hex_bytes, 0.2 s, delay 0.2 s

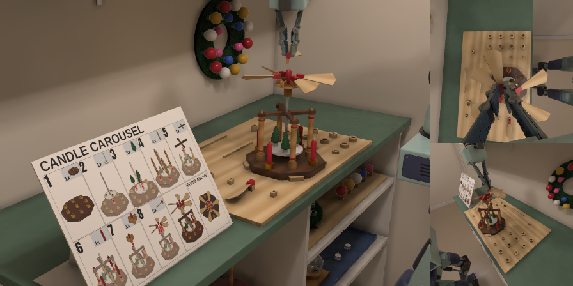R 202 302 1557, 8 96 27, 94 2 -33, 11. Base. Camera 649, 0 35 94, 100 0 0

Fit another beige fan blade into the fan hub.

7D18148927D48078B6FFF800800800
